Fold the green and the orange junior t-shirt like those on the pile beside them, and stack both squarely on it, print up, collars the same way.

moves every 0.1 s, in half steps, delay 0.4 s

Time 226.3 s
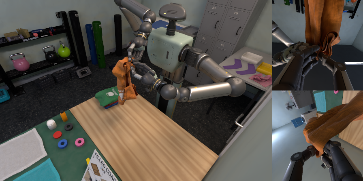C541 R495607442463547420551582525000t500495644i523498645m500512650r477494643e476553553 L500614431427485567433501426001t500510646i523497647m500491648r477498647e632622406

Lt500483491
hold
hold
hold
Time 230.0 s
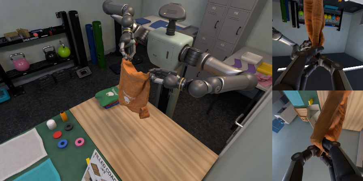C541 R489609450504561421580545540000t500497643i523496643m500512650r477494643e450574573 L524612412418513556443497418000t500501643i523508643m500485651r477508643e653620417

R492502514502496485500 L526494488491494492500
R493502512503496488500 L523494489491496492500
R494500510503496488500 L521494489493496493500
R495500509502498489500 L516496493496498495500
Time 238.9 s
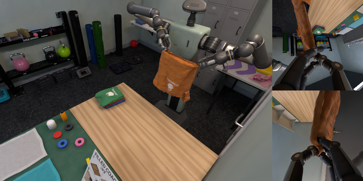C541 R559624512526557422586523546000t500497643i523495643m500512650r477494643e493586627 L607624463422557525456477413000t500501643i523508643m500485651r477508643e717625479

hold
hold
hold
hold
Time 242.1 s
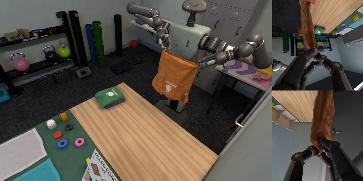C541 R558624511526557422586523546000t500497643i523495643m500512650r477494643e493585627 L607624462422557525456477413000t500501643i523508643m500485651r477508643e717625479

R501544503e498544499 L501544503e500542500
R500554504e497550498 L501552503e503548502
R500548504e497548498 L501548503e502546501
R500540504e498544499 L500540504e498542499
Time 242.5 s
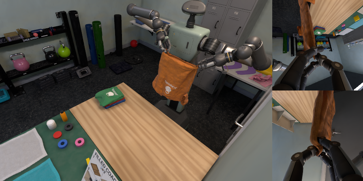C541 R558630512526557422586523546000t500497643i523495643m500512650r477494643e493591627 L607630462422557525456477413000t500501643i523508643m500485651r477508643e717631479

R500538504e500540500 L500536504e498538499
R500540504e500542500 L501540503e498540499
R500538504e500542500 L501540503e498540499
R500540504e500542500 L501538503e498542499
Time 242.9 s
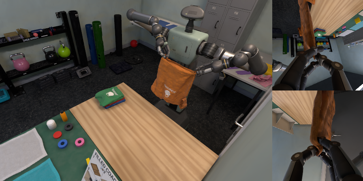C541 R558641511526557422586523546000t500497643i523495643m500512650r477494643e493601627 L607641462422557525456477413000t500501643i523508643m500485651r477508643e718641480

R500540504e500542500 L501538503e498542499
R501538503e500542500 L501536503e498540499
R501540503e498544499 L500540504e498542499
R500542504e498546499 L500544504e500544500
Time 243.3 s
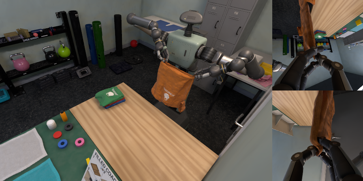C541 R558650512526557422586523546000t500497643i523495643m500512650r477494643e493610627 L607650462422557525456477413000t500501643i523508643m500485651r477508643e718650480

R498540503e500544500 L501540503e498542499
R500538504e500542500 L502536504e497540498
R500532504e502538501 L501530503e496538495
R500520504e503530502 L501520503e496528495
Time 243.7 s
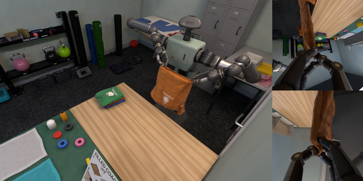C541 R558659511526557422586523546000t500497643i523495643m500512650r477494643e493620627 L607659462422557525456477413000t500501643i523508643m500485651r477508643e718659480

R500510504 L501510503e495514497
hold
hold
hold
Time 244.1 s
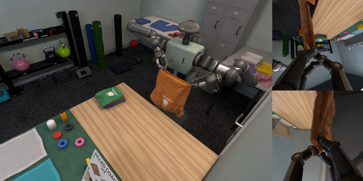C541 R558666511526557422586523546000t500497643i523495643m500512650r477494643e493628627 L607666462422557525456477413000t500501643i523508643m500485651r477508643e717667479

hold
R505506496 L505506496
R512514488 L512514488
R515522479499502502500 L515522479
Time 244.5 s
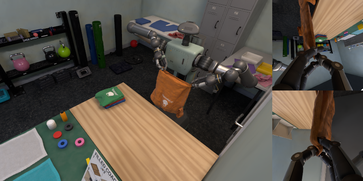C541 R558667512526557422586523546000t500497643i523495643m500512650r477494643e493628627 L607667462422557525456477413000t500501643i523508643m500485651r477508643e717668479

R515528476499504502500 L516526474499498502500
R512528477499504502500 L511528474
R506524478497504501500 L506526478497498501500
R501520479 L501520479
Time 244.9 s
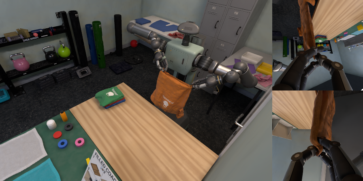C541 R560670508525557422586523545000t500497643i523495643m500512650r477494643e493627622 L609670459422557525456477413000t500501643i523508643m500485651r477508643e718669480

R497518482497502501500 L497516482
R493514484499504502500 L493512484497498501500
R491512488 L491510485
R486506489499502502500e499504494 L485506486
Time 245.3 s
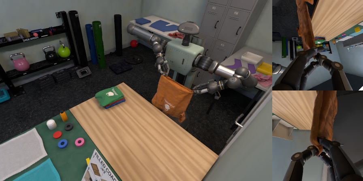C541 R562676503523557421587524543000t500497643i523495643m500512650r477494643e494628614 L610676453421557523457476413000t500501643i523508643m500485651r477508643e719670481

R477502491e496506502 L479502489
R469502490e492512509 L470500491
R465502492e490516513 L466500493
R464500494499500497500e489518514 L465502495502498501500
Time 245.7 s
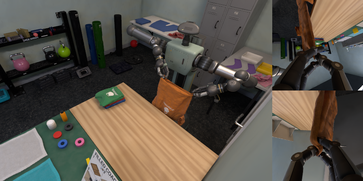C541 R560678499521557420588525541000t500497643i523495643m500512650r477494643e493629611 L608678449421556522458475413000t500501643i523508643m500485651r477508643e718669480

R468500499499502497500 L467500496
R467500501499504497500 L468498499503498499500
R467500501500504496500 L468498502504496498500
R466500502501504494500 L467500503506496499500
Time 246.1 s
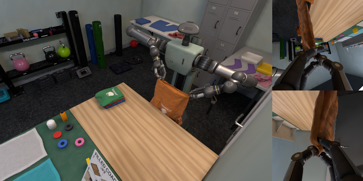C541 R552679496522556420588525541000t500497643i523495643m500512650r477494643e492632614 L601679447420556522458475413000t500501643i523508643m500485651r477508643e714667476

R466500505 L469500504506496499500
R470498507502502497500 L471498505
R474498508500504496500 L474496508503496499500
R480498506 L481498507
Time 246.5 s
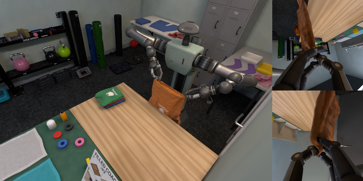C541 R545679496521556420590522539000t500497643i523495643m500512650r477494643e490635617 L593679447420556523459478411000t500501643i523508643m500485651r477508643e711664473

R487498506501502498500 L487498506
R494498506
hold
hold
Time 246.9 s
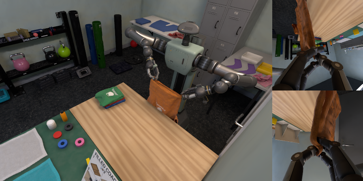C541 R539679496521556420591519537000t500497643i523495643m500512650r477494643e489638621 L588679447420556522461481410000t500501643i523508643m500485651r477508643e708663471

hold
hold
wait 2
L502498501
hold
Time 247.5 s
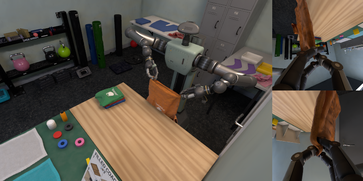C541 R538679497521556420591518537000t500497643i523495643m500512650r477494643e489638621 L587679447420556522462481410000t500501643i523508643m500485651r477508643e707662471

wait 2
B502500500
B508500500
L499498502 B517500500
B527500500
B537499500
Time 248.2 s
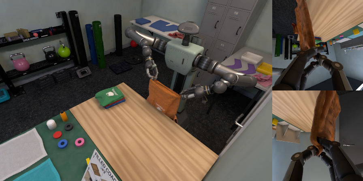C541 R538679497521556420591519537000t500497643i523495643m500512650r477494643e488638621 L587679447420556522462481410000t500501643i523508643m500485651r477508643e707662471

B545499500
B551499499
B554499499
L502496504500500500500 B556499500
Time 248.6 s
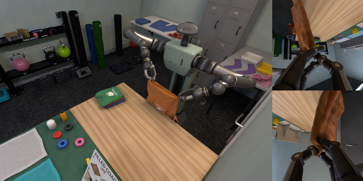C541 R531679489521556420591519537000t500497643i523495643m500512650r477494643e481638613 L579679440420556522462481410000t500501643i523508643m500485651r477508643e699662463

B556499500
B553499499
B549499499
B543500500
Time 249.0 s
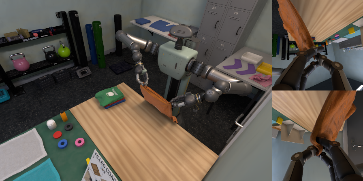C541 R514680472521556420591518537000t500497643i523495643m500512650r477494643e464638597 L562680423420556522461481410000t500501643i523508643m500485651r477508643e683662446

B537500500
B528500500
B519499500
B508500500
